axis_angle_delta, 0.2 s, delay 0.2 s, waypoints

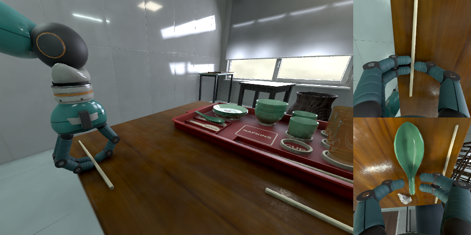R 295 -812 770, -23 -18 -96, 62 -78 0, 27, tips 0 -23 129, 12 22 130, -12 21 130. L 438 187 750, 0 -1 -100, 71 -70 1, 5, tips 0 12 130, 12 -10 131, -12 -10 131. Base. Head 0 21. Camera 189 0 955, 94 0 -35, 0 -100 0

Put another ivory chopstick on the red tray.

right position: 0.0 0.0 -0.4; rotation: -0.51 -0.53 0.68 0.1; thumb: 0.0 -0.1 0.0; index: 0.0 0.0 0.0; middle: 0.0 0.0 0.0
left position: 0.0 0.0 0.0; rotation: -0.11 -0.72 -0.69 0.5; gripper: 0.1; thumb: 0.0 -0.2 -0.2; index: 0.0 0.3 -0.2; middle: 0.0 0.3 -0.2
base: 0.0 0.0 0.0
head: -0.8 0.0
